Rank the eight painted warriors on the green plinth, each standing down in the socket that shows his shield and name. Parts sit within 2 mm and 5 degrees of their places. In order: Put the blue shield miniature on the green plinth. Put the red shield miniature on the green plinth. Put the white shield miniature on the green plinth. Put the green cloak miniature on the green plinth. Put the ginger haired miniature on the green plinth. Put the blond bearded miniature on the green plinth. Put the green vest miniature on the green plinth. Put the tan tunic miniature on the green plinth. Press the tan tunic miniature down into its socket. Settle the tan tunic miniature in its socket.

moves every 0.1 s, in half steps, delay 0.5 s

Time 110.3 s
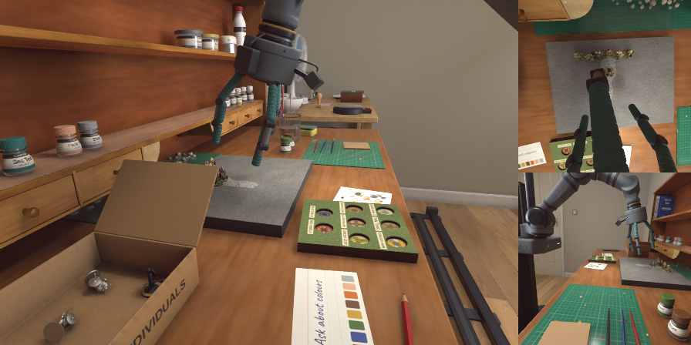C519 R488533399471595509462480590105e566449378

hold
hold
hold
R498500509498492500460
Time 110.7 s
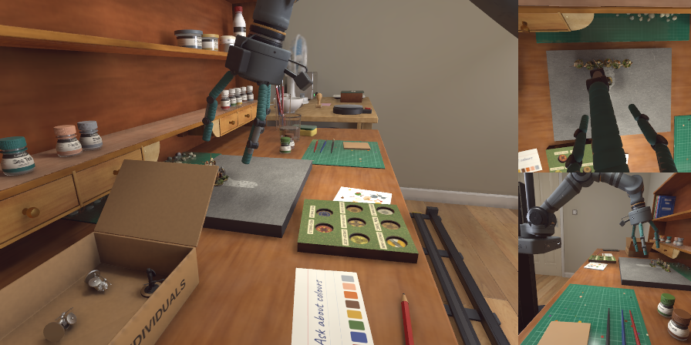C519 R485533401469595509461479590105e563451379

R493500516496482501460
R491502520494476503460
R493504516494472503460
R493502516494470503460
R490502514492470503460
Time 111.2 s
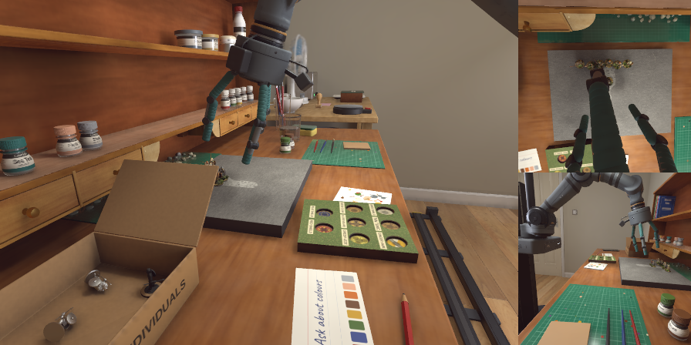C519 R485533400469595509460478589105e564451379

R491502516492470503460
R493502516492470503460
R493502516494474503464
R493502516496478503500
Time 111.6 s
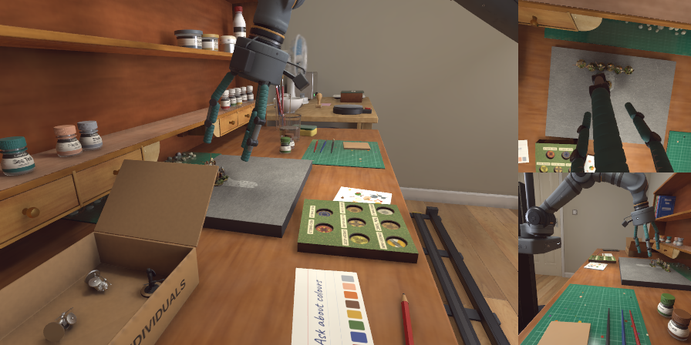C519 R483533404467594500446481582085e562454384

R496502509
hold
R500500500500500500500
hold
